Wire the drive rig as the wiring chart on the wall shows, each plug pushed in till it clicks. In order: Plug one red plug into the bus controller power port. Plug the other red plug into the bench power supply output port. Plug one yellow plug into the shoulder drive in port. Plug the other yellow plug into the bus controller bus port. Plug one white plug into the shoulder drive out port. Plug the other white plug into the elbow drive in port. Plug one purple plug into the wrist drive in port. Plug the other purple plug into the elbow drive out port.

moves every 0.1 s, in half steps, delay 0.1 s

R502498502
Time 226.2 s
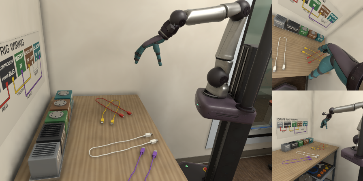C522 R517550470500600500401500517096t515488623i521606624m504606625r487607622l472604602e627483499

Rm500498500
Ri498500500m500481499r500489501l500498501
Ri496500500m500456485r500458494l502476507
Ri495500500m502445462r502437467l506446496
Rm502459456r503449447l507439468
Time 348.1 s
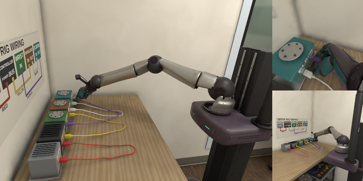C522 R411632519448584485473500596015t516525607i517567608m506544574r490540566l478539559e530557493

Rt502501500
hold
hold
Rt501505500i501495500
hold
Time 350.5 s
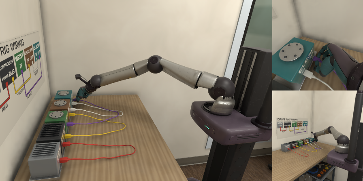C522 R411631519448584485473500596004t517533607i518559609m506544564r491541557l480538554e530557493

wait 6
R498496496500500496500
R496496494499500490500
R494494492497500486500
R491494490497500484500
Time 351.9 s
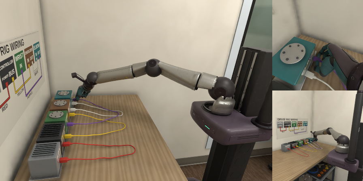C522 R410630519456588485476505597004t516533607i518559609m506544564r491541557l480538554e527561490

R490502493
R490498495
R489494491
R491494486
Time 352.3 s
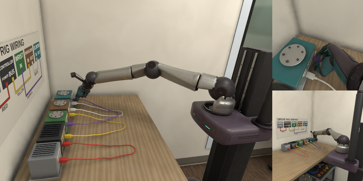C522 R410630519456588485479506597003t515533606i518559609m506544564r491541557l480538554e526564488

R491496480
R491500478
R489504481
R489506487
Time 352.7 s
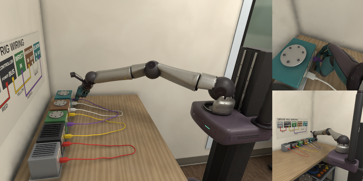C522 R409630519456588485479506598003t515533607i518559609m506544564r491541557l480538554e526564487

R489504491
R490500493
R489496489
R489494485
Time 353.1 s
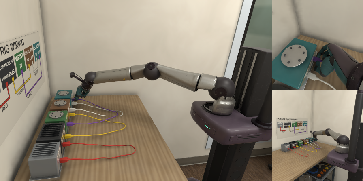C522 R409630519456588485479506597003t515533606i518559609m506544564r491541557l480538554e525565486

R489496483
R487500485
hold
hold
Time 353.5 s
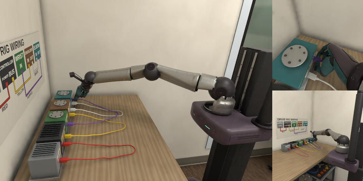C522 R408630519456589485479506598003t514533606i518560609m506544564r491541557l480538554e525566486

hold
hold
R498500492t504512494i503486492l499500500
R504498500t501500500i500499500l500500501
R504498504t500497500i498502500l501500500
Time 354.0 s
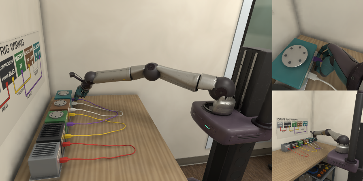C522 R408630519456588484479506597003t514534606i522560610m506544564r491541557l479538554e525565486

R504496506t500495501i496504500l501500500
R510488505t500491501i498510499m500500503r500500502l500500501
R516474507t502493501i499508498m500500506r500500504l500500503
R524454507t503498499i500504498m500500506r500499503
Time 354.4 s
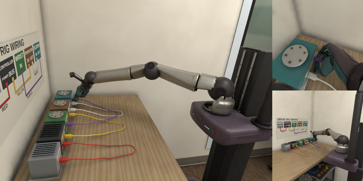C522 R409629519456588484478506597016t514525607i517568609m506544567r491541559l479538556e526563488

R534444508t503501499i500500499m500500506r499501504
R549432509i500499500m500500504r499500504l500500501
R567424514i500499500m500500503
R587416517r500500502l500501501
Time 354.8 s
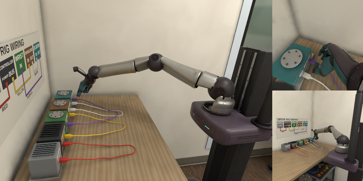C522 R414621521456588484478506597015t517526606i517568608m506544573r490541563l479538558e530554493

R601412521m500500501r500500502
R607416520l500501501
R603424520
R587438515l500500501
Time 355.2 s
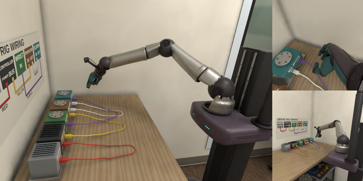C522 R430607524455588485478506597014t517526606i517568608m506543574r490541566l478539559e544535501

R567452512
R540470506
R520484503
hold
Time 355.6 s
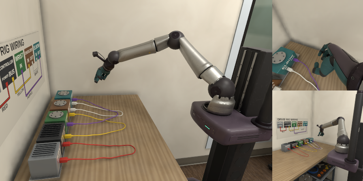C522 R440600527456588484478506597014t517526606i517568608m506544574r490541566l478539559e555524504

hold
hold
hold
hold
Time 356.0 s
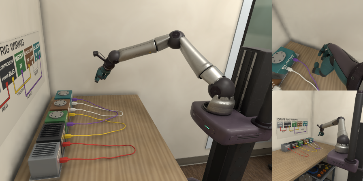C522 R440600527456588484478506597014t517526606i517568608m506544574r490541566l478539559e555524504

hold
hold
hold
hold
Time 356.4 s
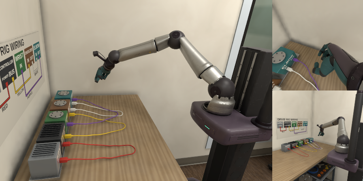C522 R440600527456588484478506597014t517526606i517568608m506544574r490541566l478539559e555524504

done
